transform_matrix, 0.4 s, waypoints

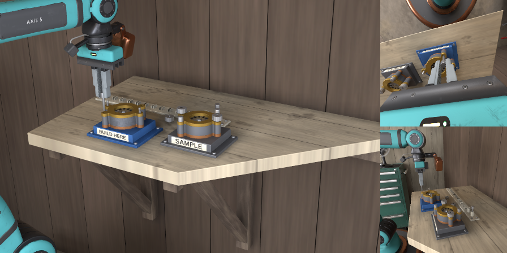R 340 -94 127, 0 0 -100, 10 100 0, 12. Camera -925 -918 712, 83 38 -42, 41 -91 -2
matrix: -0.995 0.100 -0.001 0.340 0.100 0.995 -0.002 -0.094 0.000 -0.003 -1.000 0.127; gripper: 0.012

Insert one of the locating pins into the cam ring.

matrix: -0.995 0.100 0.000 0.341 0.100 0.995 -0.002 -0.095 0.000 -0.002 -1.000 0.121; gripper: 0.000
